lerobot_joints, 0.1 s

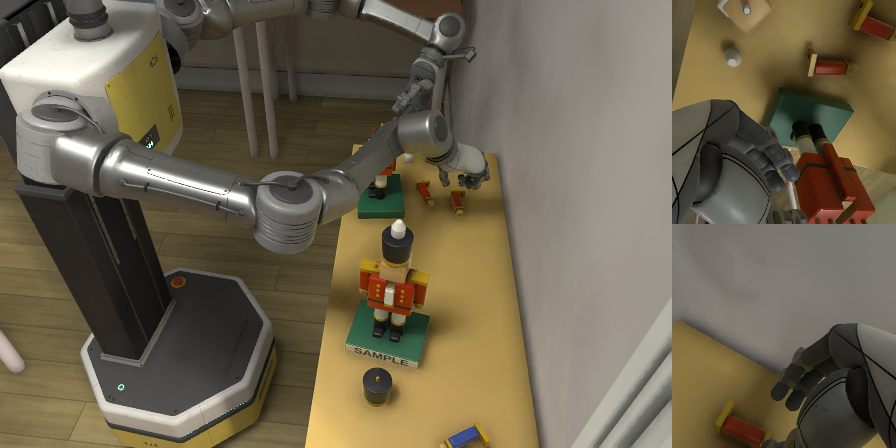R joints 78 19 -77 76 52 -52 76, 747 155 103, -8 30 -95, 97 23 -1, 35, tips 14 25 134, 26 76 135, 7 76 135, -11 43 71. L joints 65 65 -76 62 -39 95 -105, 599 270 189, -40 -92 -5, 10 -10 99, 25, tips 15 -30 134, 26 -71 135, 7 -71 136, -11 -44 71. Torso joints 639. Base. Camera 689 -834 899, -16 70 -70, 98 21 -1
{"right_j1.pos": 78.4, "right_j2.pos": 18.7, "right_j3.pos": -76.9, "right_j4.pos": 75.5, "right_j5.pos": 52.1, "right_j6.pos": -51.7, "right_j7.pos": 76.2, "right_grip.pos": 34, "right_thumb_x.pos": 14.4, "right_thumb_y.pos": 25.2, "right_thumb_z.pos": 133.8, "right_index_x.pos": 25.7, "right_index_y.pos": 76.0, "right_index_z.pos": 134.9, "right_middle_x.pos": 7.0, "right_middle_y.pos": 76.2, "right_middle_z.pos": 135.1, "right_ring_x.pos": -10.7, "right_ring_y.pos": 43.5, "right_ring_z.pos": 71.1, "left_j1.pos": 65.1, "left_j2.pos": 65.0, "left_j3.pos": -75.8, "left_j4.pos": 62.4, "left_j5.pos": -38.6, "left_j6.pos": 94.6, "left_j7.pos": -104.8, "left_grip.pos": 24, "left_thumb_x.pos": 15.2, "left_thumb_y.pos": -30.2, "left_thumb_z.pos": 134.2, "left_index_x.pos": 25.9, "left_index_y.pos": -70.8, "left_index_z.pos": 135.5, "left_middle_x.pos": 7.2, "left_middle_y.pos": -71.3, "left_middle_z.pos": 135.7, "left_ring_x.pos": -10.6, "left_ring_y.pos": -43.6, "left_ring_z.pos": 70.8, "t1.pos": 639.2, "forward.pos": 0.0, "left.pos": 0.0, "turn_left.pos": 0.0}

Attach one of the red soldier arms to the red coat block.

{"right_j1.pos": 75.5, "right_j2.pos": 16.7, "right_j3.pos": -77.3, "right_j4.pos": 70.2, "right_j5.pos": 51.0, "right_j6.pos": -46.3, "right_j7.pos": 74.4, "right_grip.pos": 35, "right_thumb_x.pos": 14.0, "right_thumb_y.pos": 24.0, "right_thumb_z.pos": 134.2, "right_index_x.pos": 25.7, "right_index_y.pos": 76.4, "right_index_z.pos": 135.4, "right_middle_x.pos": 7.0, "right_middle_y.pos": 76.7, "right_middle_z.pos": 135.6, "right_ring_x.pos": -10.7, "right_ring_y.pos": 43.3, "right_ring_z.pos": 71.0, "left_j1.pos": 65.1, "left_j2.pos": 65.1, "left_j3.pos": -75.8, "left_j4.pos": 62.4, "left_j5.pos": -38.6, "left_j6.pos": 94.6, "left_j7.pos": -104.8, "left_grip.pos": 24, "left_thumb_x.pos": 15.0, "left_thumb_y.pos": -30.3, "left_thumb_z.pos": 134.2, "left_index_x.pos": 25.9, "left_index_y.pos": -70.8, "left_index_z.pos": 135.5, "left_middle_x.pos": 7.1, "left_middle_y.pos": -71.5, "left_middle_z.pos": 135.7, "left_ring_x.pos": -10.6, "left_ring_y.pos": -43.4, "left_ring_z.pos": 70.2, "t1.pos": 638.9, "forward.pos": 0.0, "left.pos": 0.0, "turn_left.pos": 0.0}
